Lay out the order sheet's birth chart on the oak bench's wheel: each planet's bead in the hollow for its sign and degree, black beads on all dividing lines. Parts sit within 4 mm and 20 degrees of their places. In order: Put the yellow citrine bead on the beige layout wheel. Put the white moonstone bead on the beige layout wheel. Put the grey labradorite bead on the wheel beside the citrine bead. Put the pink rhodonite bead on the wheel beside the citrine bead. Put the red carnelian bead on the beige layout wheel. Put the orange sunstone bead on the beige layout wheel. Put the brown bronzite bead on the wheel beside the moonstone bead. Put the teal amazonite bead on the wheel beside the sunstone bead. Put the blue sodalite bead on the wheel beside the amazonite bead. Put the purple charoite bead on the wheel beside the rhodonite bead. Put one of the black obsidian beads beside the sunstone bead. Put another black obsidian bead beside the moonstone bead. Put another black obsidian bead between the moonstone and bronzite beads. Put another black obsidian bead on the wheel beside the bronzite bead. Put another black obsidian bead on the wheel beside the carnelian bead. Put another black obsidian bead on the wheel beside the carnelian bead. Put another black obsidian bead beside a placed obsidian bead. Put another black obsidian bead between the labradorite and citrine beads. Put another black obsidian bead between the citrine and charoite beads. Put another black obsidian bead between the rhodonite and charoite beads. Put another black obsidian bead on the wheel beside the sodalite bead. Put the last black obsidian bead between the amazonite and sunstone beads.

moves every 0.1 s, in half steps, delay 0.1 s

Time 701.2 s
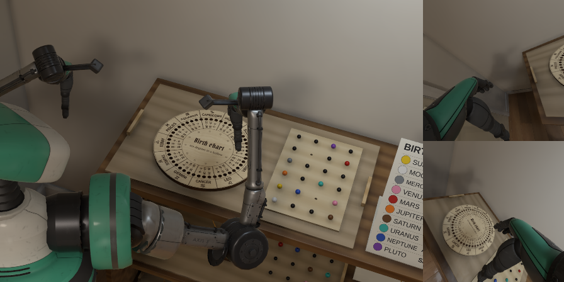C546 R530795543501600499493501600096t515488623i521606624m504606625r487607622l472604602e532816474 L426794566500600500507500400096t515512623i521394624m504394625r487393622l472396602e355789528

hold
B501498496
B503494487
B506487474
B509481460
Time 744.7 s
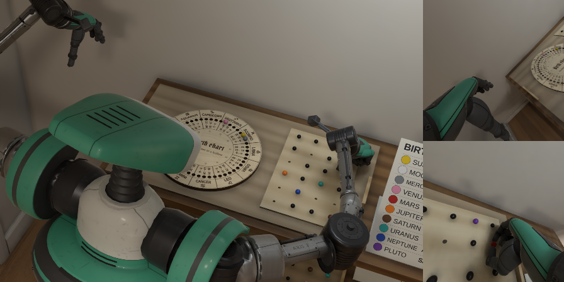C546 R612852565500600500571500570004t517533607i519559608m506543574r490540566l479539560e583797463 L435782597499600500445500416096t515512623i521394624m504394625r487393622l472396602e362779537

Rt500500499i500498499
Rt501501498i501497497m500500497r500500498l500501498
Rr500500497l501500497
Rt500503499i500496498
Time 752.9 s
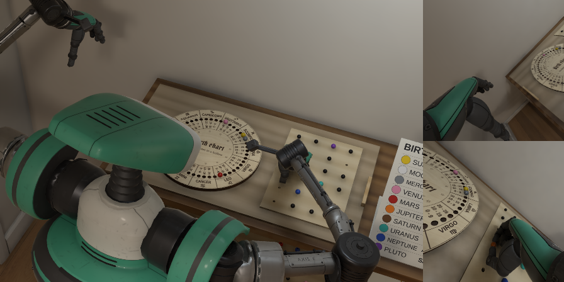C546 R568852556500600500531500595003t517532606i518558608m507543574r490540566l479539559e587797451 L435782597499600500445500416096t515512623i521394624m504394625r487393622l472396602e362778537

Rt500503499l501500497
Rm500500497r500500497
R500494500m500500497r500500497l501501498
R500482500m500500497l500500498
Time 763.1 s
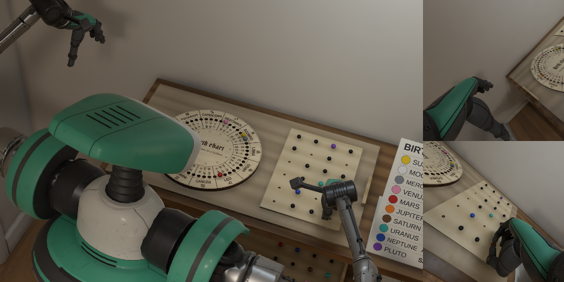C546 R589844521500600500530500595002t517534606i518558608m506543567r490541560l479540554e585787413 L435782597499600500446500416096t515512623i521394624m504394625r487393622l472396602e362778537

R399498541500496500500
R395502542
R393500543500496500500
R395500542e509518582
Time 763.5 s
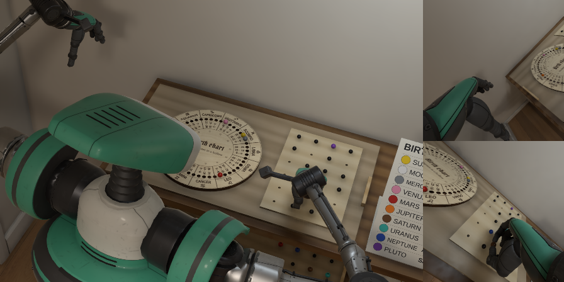C546 R570843529500600500528500596002t517534606i518558608m506543567r490541560l479540554e588789423 L435782597499600500446500416096t515512623i521394624m504394625r487393622l472396602e362778537

R395500542500498500500e504516590
R395500542500498500500e499516596
R393498543500496500500e491518602
R395498542e481516606
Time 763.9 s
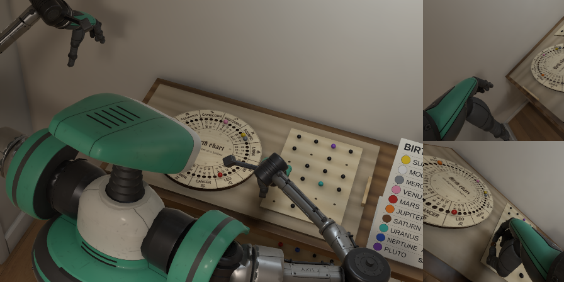C546 R549843537500600500527500596002t517534606i518558608m506543567r490541560l479540554e589793441 L435782597499600500446500416096t515512623i521394624m504394625r487393622l472396602e362779537

R396500543500496500500
R395500542
R395500542
R395500542500498500500
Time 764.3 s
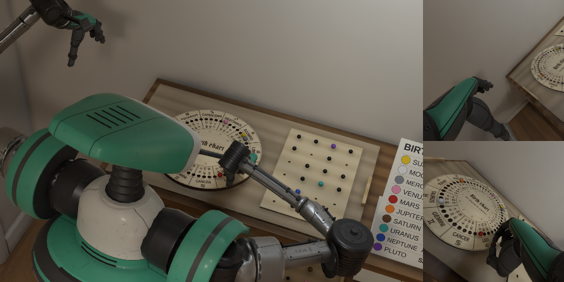C546 R528843546500600500524500597002t517534606i518558608m506543567r490541560l479540554e584797462 L435782597499600500445500416096t515512623i521394624m504394625r487393622l472396602e362778537

R398502542500496500500e445508595
R403502539e440504586
R418504533e445504568
R437504525
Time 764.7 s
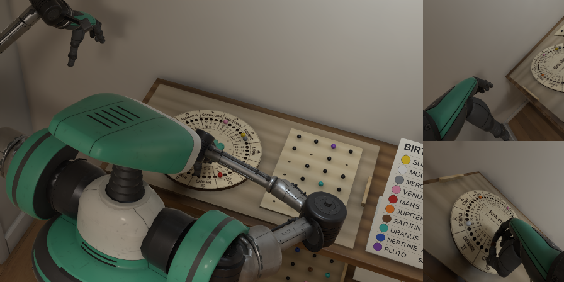C546 R507844554500600500523500597002t517534606i518558608m506543567r490541560l479540554e573799481 L435782597499600500446500416096t515512623i521394624m504394625r487393622l472396602e362779537

R460504516501498502500
R477504509
R488502504
hold
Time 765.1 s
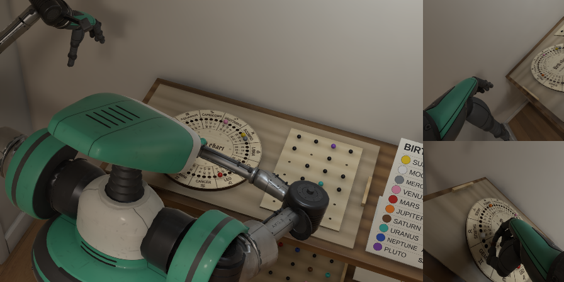C546 R498845558500600500522500598002t517534606i518558608m506543567r490541560l479540554e566800488 L435782597499600500445500416096t515512623i521394624m504394625r487393622l472396602e362778537

R498500501
R500500500
hold
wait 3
R502506499
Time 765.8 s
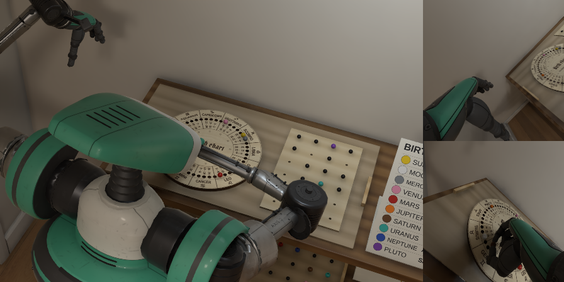C546 R497845558499600500522500598002t517534606i518558608m506543567r490541560l479540554e565800489 L435782597499600500446500416096t515512623i521394624m504394625r487393622l472396602e362778537

R502514499
R502522499
R500522500t501502499m500501499r500501499
R500518500t500501500i500499500m500500499
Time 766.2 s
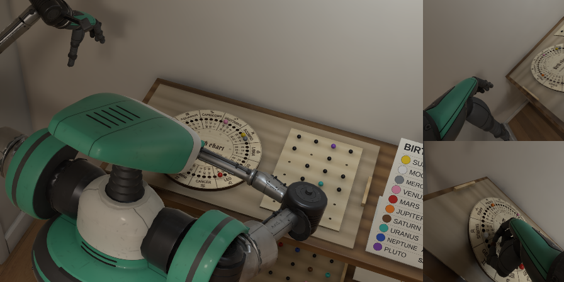C546 R497847558499600500522500598002t517534606i518558608m506543567r490541560l479540554e565801488 L435782597499600500446500416096t515512623i521394624m504394625r487393622l472396602e362778537

R500510500t500499500i500501500m500499500r500499500
Rt500498500i500502500m500499501r500499500
Rt500498500i500502500
R500500500t500497500i500503500
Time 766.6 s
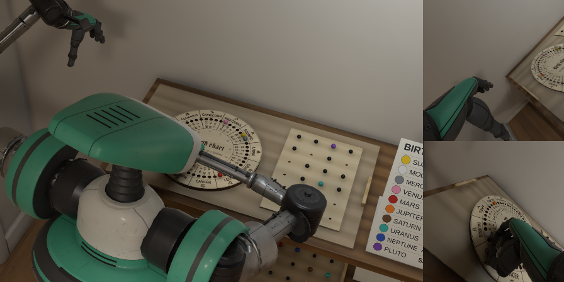C546 R497850558499600500522500598003t518533607i518559608m506543567r490540559l479540554e565803488 L435782597499600500446500416096t515512623i521394624m504394625r487393622l472396602e362778537

Rt500496500i499506500m500500502r500500502l500500501
Rt500497500m500500504l500499502
Rm500500505r500499503l501498503
Rm500501504r500499503l501499503
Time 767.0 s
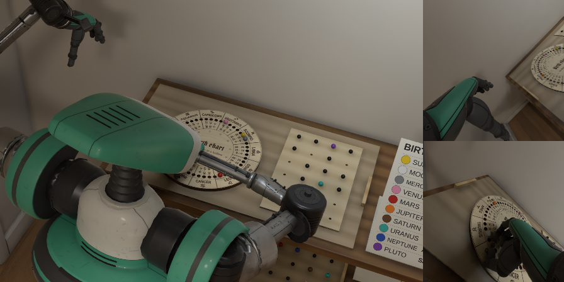C546 R497850558499600500522500598010t518529607i518564608m506543569r490540561l478540555e565803488 L435782597499600500445500416096t515512623i521394624m504394625r487393622l472396602e362778537

R502494499m500501503r500500502l500500502
R502486499r500500502
R506476498r500500502l500500501
R513470498m500500501l500500502
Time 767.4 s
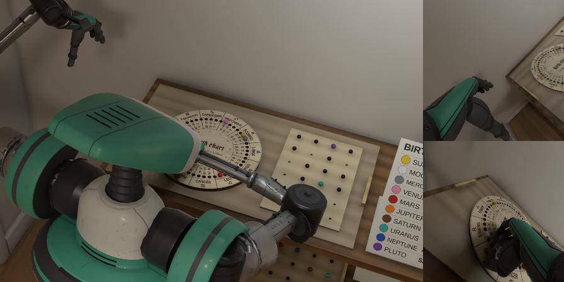C546 R497849558499600500522500598011t518528607i517566608m506544573r490540564l479539558e565802488 L435782597499600500445500416096t515512623i521394624m504394625r487393622l472396602e362778537

R529470497t500499500i500501500e522480487
R549478493500498500500r500501501e534480471
R574486490500496500500e548484450
R598492487500496500500e555488429
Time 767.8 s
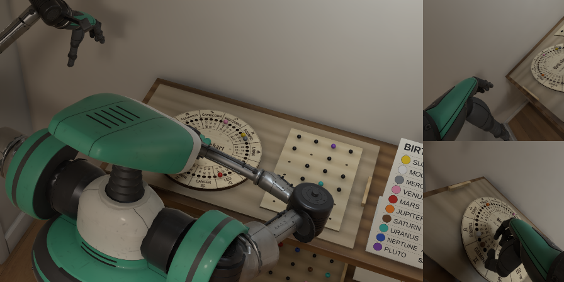C546 R505844557500600500521500598013t518527607i517567608m506544574r491540566l478539560e572799482 L435782597500600500445500416096t515512623i521394624m504394625r487393622l472396602e362778537

R612498485500496500500e557490418
R616500485500496500500e552490414
R616500487500494500500e544488416
R616498487e534486420
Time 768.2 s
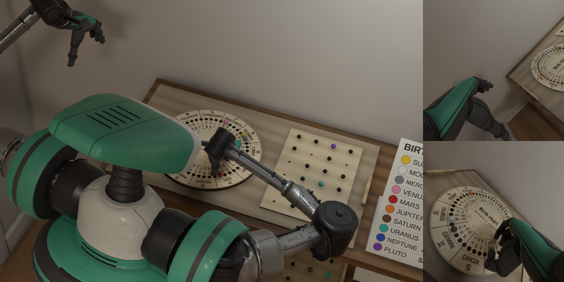C546 R524843555500600500519500598013t518527607i517567608m506544574r491540566l478539560e580797470 L435782597499600500445500416096t515512623i521394624m504394625r487393622l472396602e362779537

R615498486500496500500e528486422
R615498486500496500500e523488425
R615498486500494500500e518488431
R616500487e514488439
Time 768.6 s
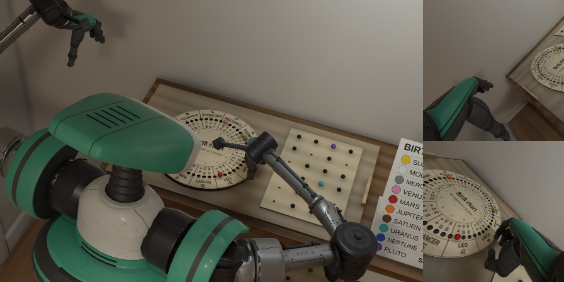C546 R550843552500600500515500599013t518527607i517567608m506544574r491540566l478539560e587794450 L435782597500600500445500416096t515512623i521394624m504394625r487393622l472396602e362778537

R616498487500496500500
R615498486500496500500
R610500486502496499500
R606506487502496499500
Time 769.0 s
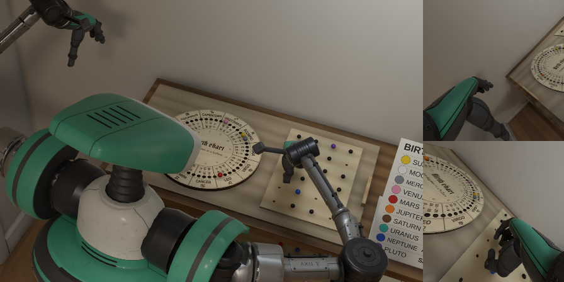C546 R570843550500600500512500599013t518527607i517567608m506544574r491540566l478539560e589792443 L435782597500600500445500416096t515512623i521394624m504394625r487393622l472396602e362779537

R590510488500496500500
R567514492
R545512495500498500500
R526510499
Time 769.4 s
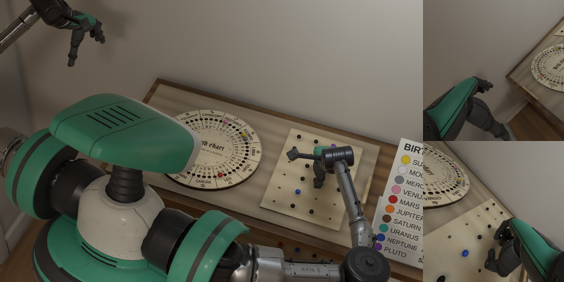C546 R588845547500600500510500600013t518527607i517567608m506544574r491540566l478539560e589793439 L435782597499600500445500416096t515512623i521394624m504394625r487393622l472396602e362779537

R513504498
R504502499
R502500499
hold
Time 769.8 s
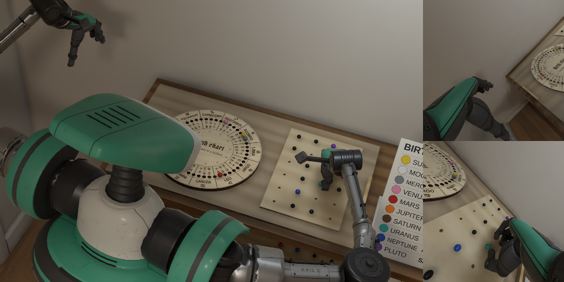C546 R592846547500600500509500600013t518527607i517567608m506544574r491540566l478539560e589793439 L435782597499600500446500416096t515512623i521394624m504394625r487393622l472396602e362779537

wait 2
R496508498
R493518497
R493526497e499500498
R497524500t500503500i500497500
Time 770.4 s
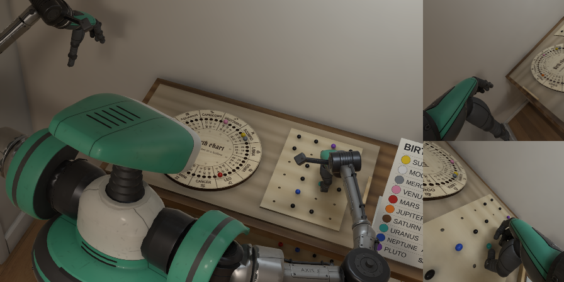C546 R592848547500600500509500600013t518527607i517567608m506544574r491540566l478539560e589794438 L435782597499600500445500416096t515512623i521394624m504394625r487393622l472396602e362779537

R500516500t500505500i501495500
R500512500i501495500
Rt500503500i501495500
Ri500495500
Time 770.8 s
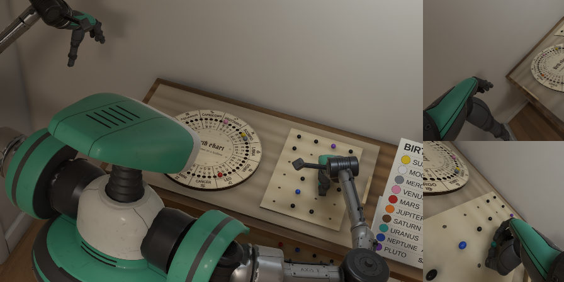C546 R591852547500600500509500600007t518531607i518563608m506544574r491540566l478539560e589794439 L435782597499600500445500416096t515512623i521394624m504394625r487393622l472396602e362778537

Rt500501500i500495500
Rt500502500i500495500
Ri500500499
Rt500501498i500497498m500500499r500500499l501500499
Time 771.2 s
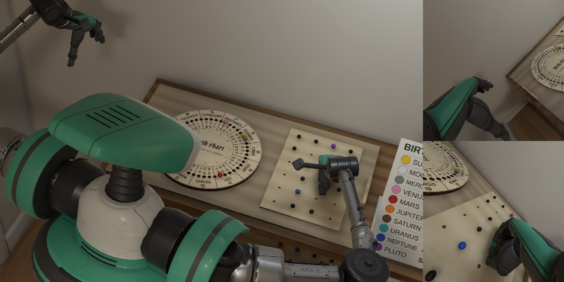C546 R591852547500600500509500600003t518533607i518558609m506544574r491540566l478539560e589794439 L435782597499600500446500416096t515512623i521394624m504394625r487393622l472396602e362778537

Rt500502498i501497497m500500497r500500497l501500497
Ri501495498
R500500500m500500497r499500497
R500494500i500497499m500500497r499500497l500500497
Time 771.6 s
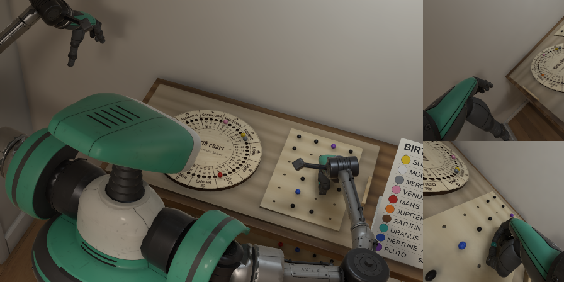C546 R591852547500600500509500600002t517533606i519557608m506544572r491540563l479539557e589794439 L435782597499600500446500416096t515512623i521394624m504394625r487393622l472396602e362778537

R500482500m500500497
R496468501m500500497r500501497l500501498
R487460506
R473464514
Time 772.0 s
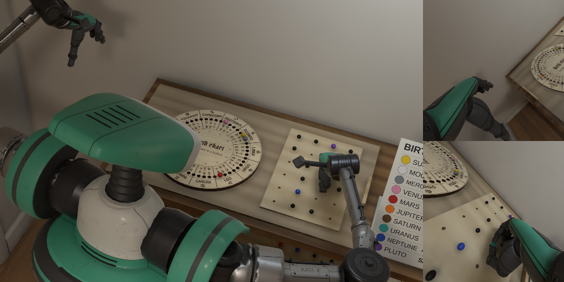C546 R591849547500600500509500600002t518534606i518557608m507544568r490540561l479539555e589793438 L435782597499600500445500416096t515512623i521394624m504394625r487393622l472396602e362778537

R455474527
R437484539m500500499r500501499l500501499
R419492552
R408498557e492502565
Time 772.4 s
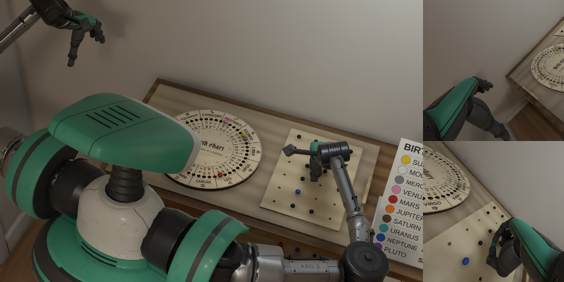C546 R583844552500600500509500600002t518534606i518558608m507544567r490541559l478540554e589792443 L435782597499600500446500416096t515512623i521394624m504394625r487393622l472396602e362778537

R402500559e487502572
R402500559e482504576
R402500559e476506578
R404500558
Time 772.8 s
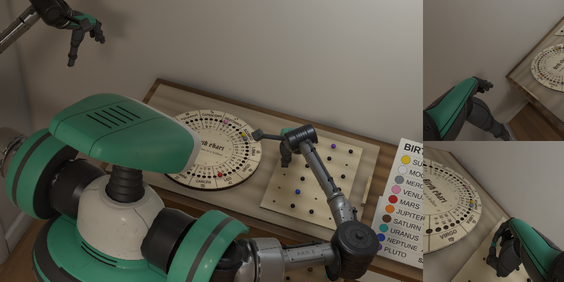C546 R564843563500600500509500600002t518534606i518558608m507544567r490542559l478541553e586793457 L435782597499600500446500416096t515512623i521394624m504394625r487393622l472396602e362779537

R404498558
R402500559
R402500559
R402500559e446498580
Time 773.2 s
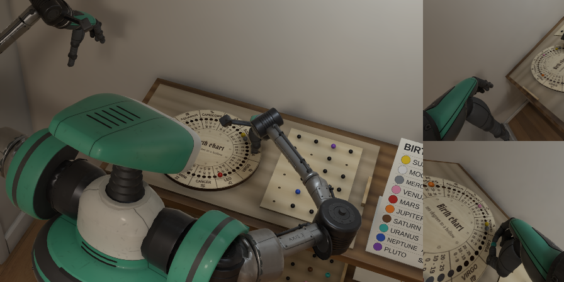C546 R545843575500600500509500600002t518534606i518558608m507544567r490542559l478541553e579795473 L435782597499600500445500416096t515512623i521394624m504394625r487393622l472396602e362779537

R402498559e439494577
R403498561e432494574
R402498559
R405500557500500500500
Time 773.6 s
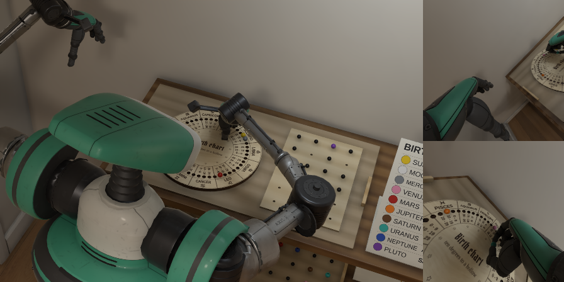C546 R525843587500600500509500600002t518534606i518558608m507544567r490542559l478541553e567794489 L435782597499600500445500416096t515512623i521394624m504394625r487393622l472396602e362778537

R411502555
R424504546
R444506535
R464504522
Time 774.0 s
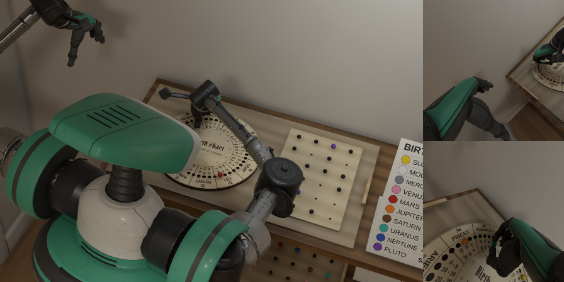C546 R507844598500600499509501600002t518534606i518558608m507544567r490542559l478541553e550795501 L435782597499600500446500416096t515512623i521394624m504394625r487393622l472396602e362778537

R480504514
R489502508
hold
hold
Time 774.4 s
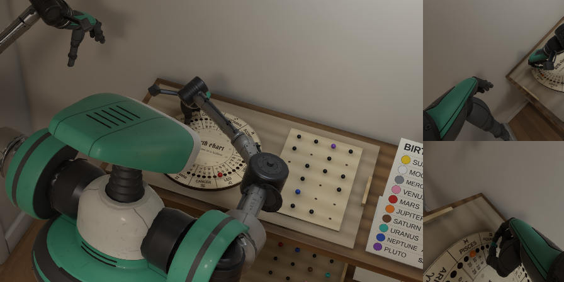C546 R502845601500600500509500600002t518534606i518558608m507544567r490542559l478541553e544795504 L435782597499600500445500416096t515512623i521394624m504394625r487393622l472396602e362778537

hold
hold
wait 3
R500506500
R500514500
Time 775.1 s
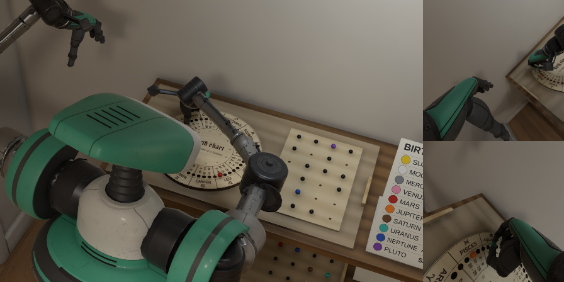C546 R502845602500600500509500600002t518534606i518558608m507544567r490542559l478541553e544795504 L435782597499600500446500416096t515512623i521394624m504394625r487393622l472396602e362778537

R500522500
R499524498e500504500
R499520498t500501500i500499500
R500510500t500499500i500501500
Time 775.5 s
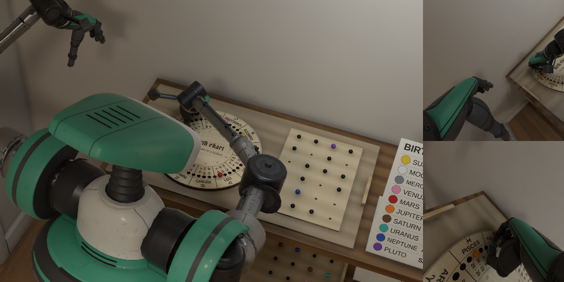C546 R501849601500600500509500600002t518534606i518558608m507544567r490542559l478541553e544796504 L435782597499600500446500416096t515512623i521394624m504394625r487393622l472396602e362778537

Rt500498500i500501500
Rt500497500i500502499
Rt500497501i500502500
Rt500495500i499506500m500500501r500500501l500500501
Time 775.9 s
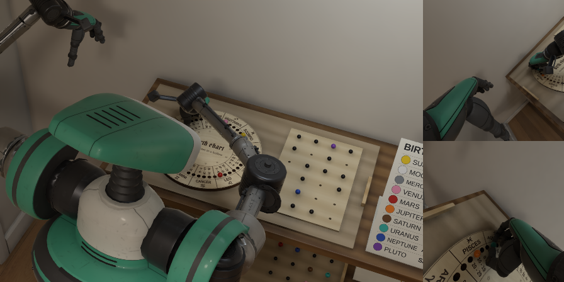C546 R501850602500600500509500600005t517531606i518559608m507544567r490542559l478541553e544796504 L435782597499600500446500416096t515512623i521394624m504394625r487393622l472396602e362779537

Rt500498500m500500504r500500502l501498503
Rm500500506l500499504
Rr500500502l500499504
R502494499m500500504r500500502l500500503
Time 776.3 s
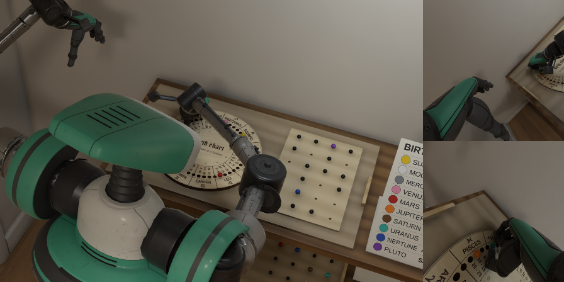C546 R501850602500600500509500600011t517528607i517565608m507543571r490542561l478539557e544796504 L435782597499600500445500416096t515512623i521394624m504394625r487393622l472396602e362779537

R502486499
R504474495r500500502
R509468491r500500502l501500501
R523470481t500499500i500501500
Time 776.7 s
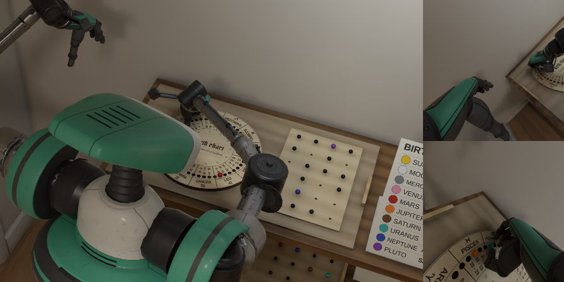C546 R502846601500600500509500600011t518528607i517565608m507543574r490542563l478539559e545795503 L435782597499600500445500416096t515512623i521394624m504394625r487393622l472396602e362779537

R540478467
R560488450r500499501
R577494436e586498442
R588498426r500499501e591498431
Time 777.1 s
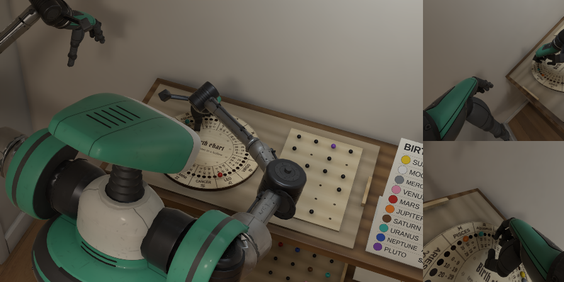C546 R511843594500600500509500600012t518528607i517566608m507543574r490541565l479539560e554795499 L435782597500600500445500416096t515512623i521394624m504394625r487393622l472396602e362779537

R593498423r500499501e587498422
R591502421e579502418
R591500424e571498413
R591500424e562498410
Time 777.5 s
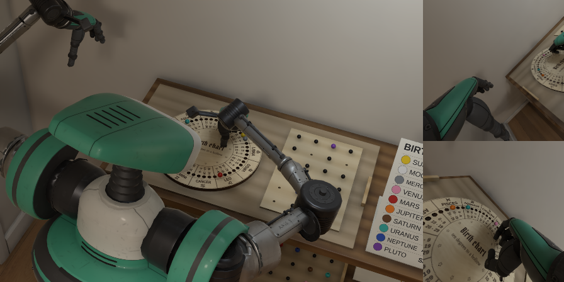C546 R529843579500600501509499600012t518528607i517566608m507543574r490540566l479539560e571795484 L435782597500600500445500416096t515512623i521394624m504394625r487393622l472396602e362778537

R591498424e554496406
R591500424500500500500e547494403
R590502422
R591502424
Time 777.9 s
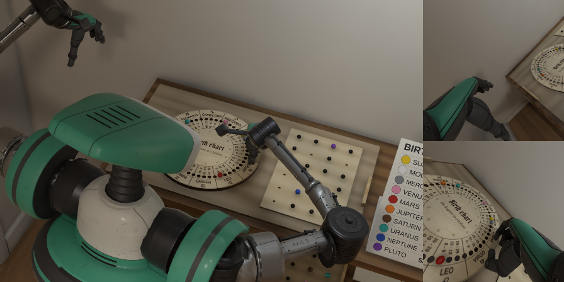C546 R547843564500600501509499600012t518528607i517566608m507543574r490540566l479539560e583794465 L435782597500600500445500416096t515512623i521394624m504394625r487393622l472396602e362778537

R591500424
R588502426
R583506430
R569510442e505484431
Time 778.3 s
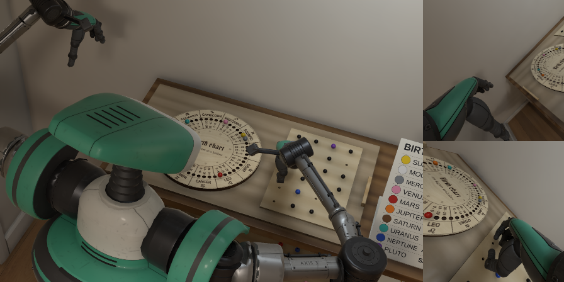C546 R565843549500600501509499600012t518528607i517566608m507543574r490540566l479539560e588793445 L435782597500600500445500416096t515512623i521394624m504394625r487393622l472396602e362778537

R554514455e502486447
R537512472e500492468
R522510482e499502481
R511504492
